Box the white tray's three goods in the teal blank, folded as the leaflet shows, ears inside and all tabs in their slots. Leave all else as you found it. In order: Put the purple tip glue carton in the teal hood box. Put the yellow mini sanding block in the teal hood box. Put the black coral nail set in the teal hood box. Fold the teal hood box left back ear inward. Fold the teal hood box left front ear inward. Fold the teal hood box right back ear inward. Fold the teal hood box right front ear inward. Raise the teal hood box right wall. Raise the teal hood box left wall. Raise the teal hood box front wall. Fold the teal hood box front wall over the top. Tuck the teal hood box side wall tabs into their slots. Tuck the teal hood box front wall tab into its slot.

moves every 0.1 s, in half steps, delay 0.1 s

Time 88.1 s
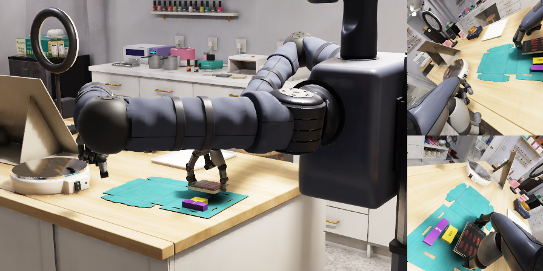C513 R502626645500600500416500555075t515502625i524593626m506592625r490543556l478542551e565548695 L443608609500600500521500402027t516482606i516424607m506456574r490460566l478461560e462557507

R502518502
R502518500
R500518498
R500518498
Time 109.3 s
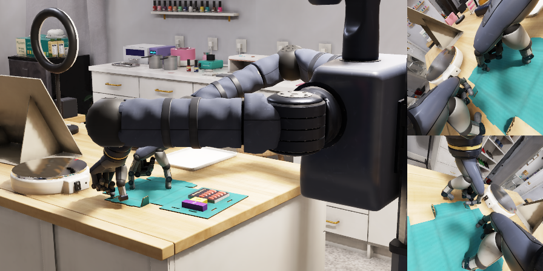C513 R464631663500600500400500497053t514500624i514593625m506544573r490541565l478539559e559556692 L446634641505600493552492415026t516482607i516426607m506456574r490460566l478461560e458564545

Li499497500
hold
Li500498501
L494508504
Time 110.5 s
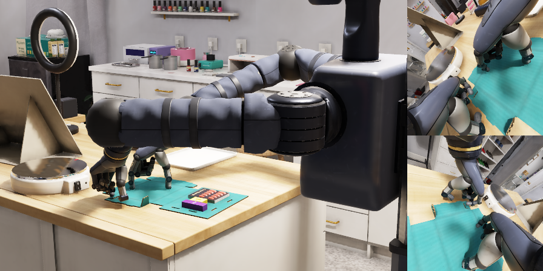C513 R465631663500600500400500497053t514500624i514593625m506544573r490541565l478539559e559556692 L445634641504600493552492415027t516482607i516424608m506456574r490460566l478461560e458565545

R506536502t501501500 L488494508
R506532502t501500500i501501501m500500501r500499501 L482482511
R504522504t501498500i501502501l501500501 L482476513
R504508502t501497500i501503500m500500501 L488478512i500501500
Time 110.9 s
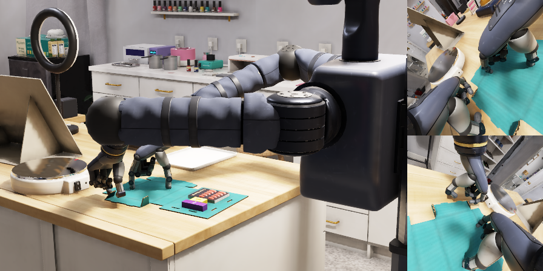C513 R465631663500600500400500497053t515501625i514594626m506544573r490540566l478539559e559556692 L443630642505600493552491415028t516482607i516423608m506456574r490460566l478461560e458563546

R504492502i501503500m500500501 L492488506i500501499
R500476502
R500476500
Ri500499500 L502498500
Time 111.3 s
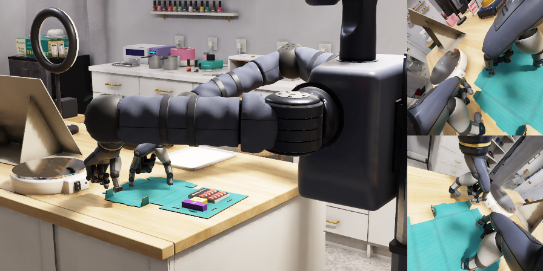C513 R465628664502600500400502497057t515498624i515597625m506544574r490540566l479539560e560554692 L442629643505600493552491415027t516482607i516424607m506456574r490460566l478461560e458563547

hold
hold
hold
hold
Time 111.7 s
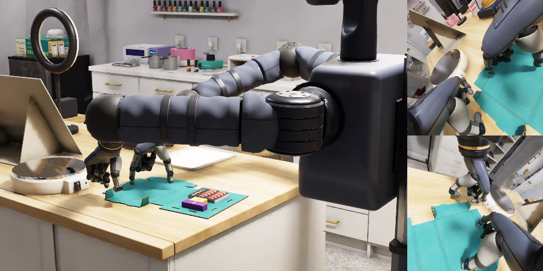C513 R465628664502600500400502497057t515498624i515596625m506544574r490540566l479539560e560554692 L442629643505600493552491415027t516482607i516424607m506456574r490460566l478461560e458562547

L502500496
L504498496
L502498496
hold
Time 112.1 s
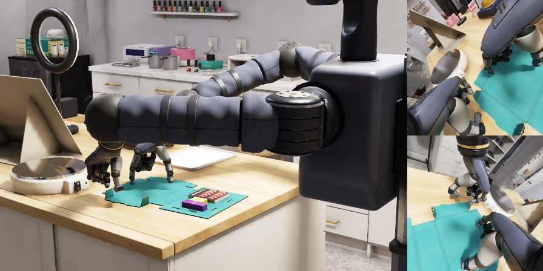C513 R465628664502600500400502497057t515498624i515596625m506544574r490540566l479539560e560554692 L443628643505600493552491415027t516482607i516424607m506456574r490460566l478461560e458562546

L500500500
hold
Rt500501500i500499500 L502500500t500501500i500499500
R518490503500496502500t500506499i500492496 L514488510502502502500t499507507i499491510
R546474505500490504500t500510494i500488490 L533472527504508502500t499512514i499486518
R578472510500484508500t500512487i501487483e577478540 L557470548504514502500t499514515e505484532
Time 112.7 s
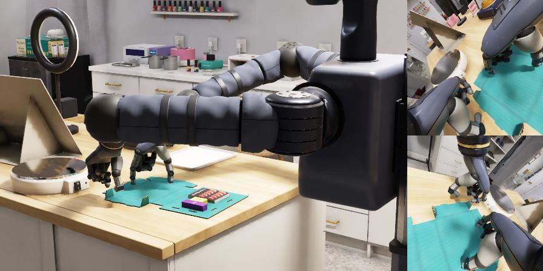C513 R469625664501600500400501493045t515504623i515586621m506544574r490540566l479539560e565553695 L445626645504600494550493414039t515489615i515413619m506456574r490460566l478461560e458561547

R602488515498480508500t501511484i501490487e599486547 L574484560506518502500t500509509e511492546
R592516515498482506500t500504491i501497493 L574506560506518504500t502504504i500498501e510506550
R564546510498488504500t500502497i500501500 L562528552506514504500t500501501e511518544
R532546503498492502500t500504498i500498499m500500499r500500499l500500499 L537530533504510500500t499502500i500498500
